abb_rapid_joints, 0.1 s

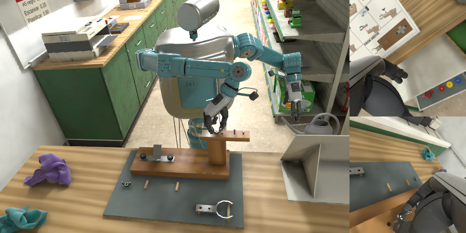R joints 117 -17 -101 48 86 -115 132, 547 19 207, 1 1 -100, 28 -96 -1, 10, tips 15 29 124, 15 65 125, 6 44 75. L joints -18 51 42 144 61 -93 22, 330 388 82, -13 0 -99, -99 0 13, 96, tips 15 12 123, 21 -106 124, 4 -106 125. Torso joints 242. Base. Camera 1286 -91 812, -81 -4 -58, 5 99 -13
T_ROB_R: MoveAbsJ [117.2,-17.2,-100.8,48.1,85.6,-115.2,131.8], vmax, fine, tool0;
T_ROB_R: g_MoveTo 10.2;
T_ROB_R: Set_thumb [15.2,29.0,124.2];
T_ROB_R: Set_index [15.0,64.8,125.3];
T_ROB_R: Set_middle [6.4,43.5,74.8];
T_ROB_L: MoveAbsJ [-18.1,50.6,41.9,144.1,60.9,-93.2,22.3], vmax, fine, tool0;
T_ROB_L: g_MoveTo 96.0;
T_ROB_L: Set_thumb [15.1,12.0,123.1];
T_ROB_L: Set_index [21.2,-105.7,124.2];
T_ROB_L: Set_middle [4.1,-106.2,125.3];
Set_torso [242.1];
Set_base [0.0,0.0,0.0];

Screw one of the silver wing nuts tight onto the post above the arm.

T_ROB_R: MoveAbsJ [118.8,-14.8,-102.1,54.2,86.4,-112.0,129.8], vmax, fine, tool0;
T_ROB_R: g_MoveTo 31.7;
T_ROB_R: Set_thumb [17.2,13.0,123.2];
T_ROB_R: Set_index [15.0,80.8,124.3];
T_ROB_R: Set_middle [6.4,43.3,75.1];
T_ROB_L: MoveAbsJ [-18.1,50.6,42.0,144.2,61.0,-93.3,22.3], vmax, fine, tool0;
